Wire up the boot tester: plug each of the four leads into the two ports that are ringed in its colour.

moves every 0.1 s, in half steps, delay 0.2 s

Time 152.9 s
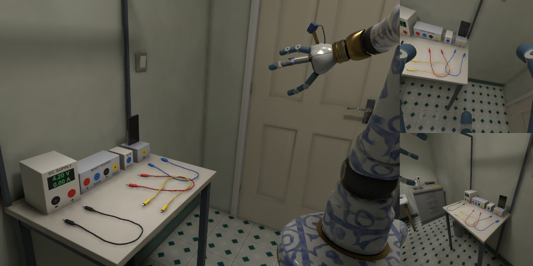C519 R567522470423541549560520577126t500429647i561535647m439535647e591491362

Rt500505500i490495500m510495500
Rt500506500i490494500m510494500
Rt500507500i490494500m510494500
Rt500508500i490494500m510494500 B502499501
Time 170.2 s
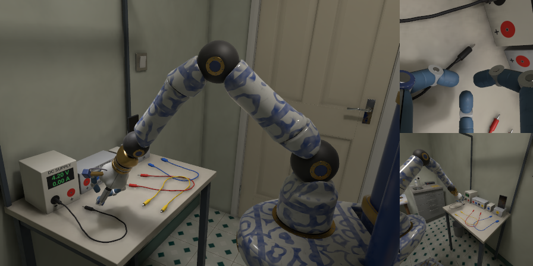C519 R428626448448583522496472596021t500481633i516509632m484509633e512513416

hold
R484512499
R469524500
R464536500
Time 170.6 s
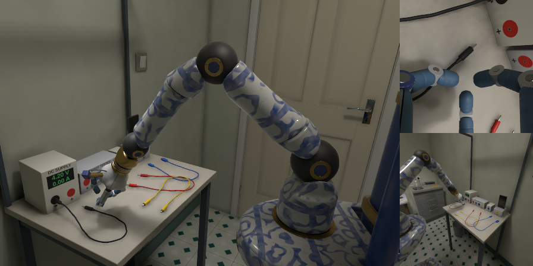C519 R427627448448583522497472596021t500481633i516509632m484509633e511515416

R469540500
R479536499
R488530499
R497518499500500500500
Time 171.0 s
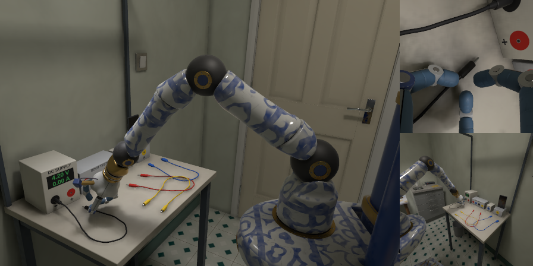C519 R420635448449583522496472596021t500481633i516509632m484509633e505523417

R500512500
hold
hold
hold
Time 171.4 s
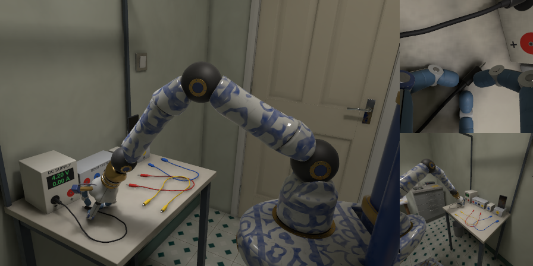C519 R420638448449583522496472596021t500481633i516509632m484509633e503525416

hold
R500502500
R500504500
R500500500
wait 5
R499502503t500502499i499499500m501499500
Rt500506499i496498500m504498500
R499504503t500505500
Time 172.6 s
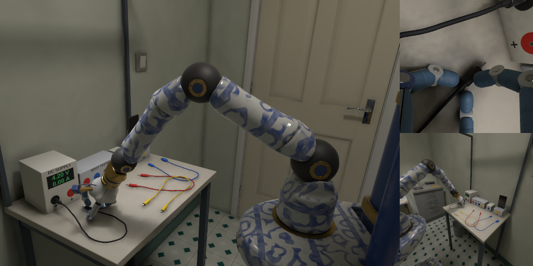C519 R420638448449583522496472596020t500482633i516509632m485509632e503525417

Rt500504500i496498500m504498500
Rt500504500i496498500m503497500
Rt500504500i496498500m503497500
Rt500504500i501500500m504497500
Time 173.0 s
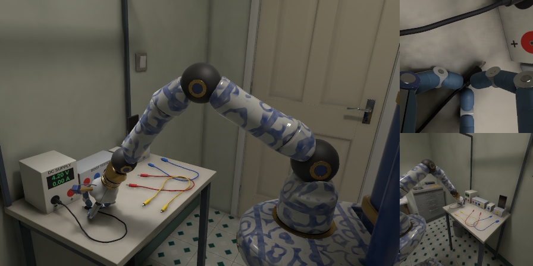C519 R420638448449583522496472596010t500488632i511507632m489507632e503526417

R500504500t500500499i499499500m501499500
Rt500502498i496497497m504497497
R500502500i494497497m504497496
Ri495497497
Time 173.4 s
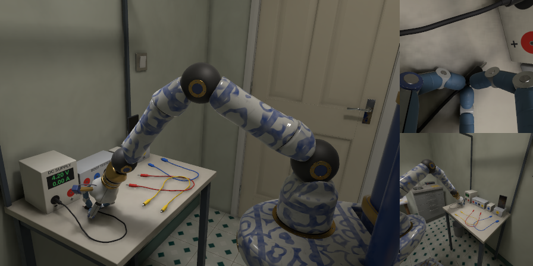C519 R420638448449583522497472596007t500489632i511506632m491506633e503526417

R500496500t500503498i497499499
R501484502m505496495
R503470505501500502500t500504497
R508460521505500509500t500505497i496497498m506496495
